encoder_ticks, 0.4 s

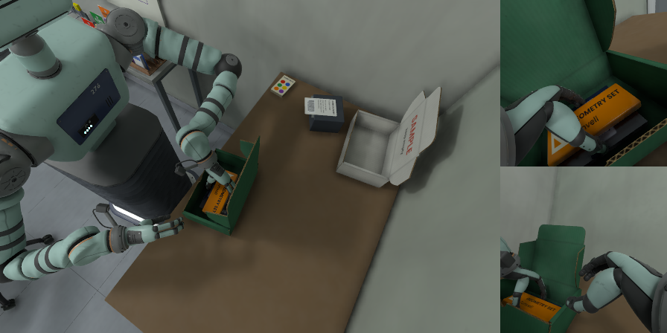R joints 2 41 -1 140 59 -41 47, 430 -164 922, 35 73 -58, 85 1 52, 41, tips 13 13 104, 18 66 105, 4 66 106. L joints 72 37 -71 115 57 -95 130, 482 -12 809, 1 -28 -96, -100 -3 0, 75, tips 13 3 105, 18 -82 105, 4 -87 105. Torso joints 178. Base. Camera 672 -227 1574, -16 40 -90, 92 40 1
2066,2517,2041,3644,2723,1580,2585,41,13,13,104,18,66,105,4,66,106,2870,2469,1235,3356,2698,972,3522,75,13,3,105,18,-82,105,4,-87,105,178,0,0,2048

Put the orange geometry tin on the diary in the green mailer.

2066,2517,2041,3645,2723,1580,2585,41,13,12,104,18,65,106,4,66,105,2887,2476,1250,3368,2736,951,3527,77,13,3,105,18,-83,106,3,-89,105,178,0,0,2048
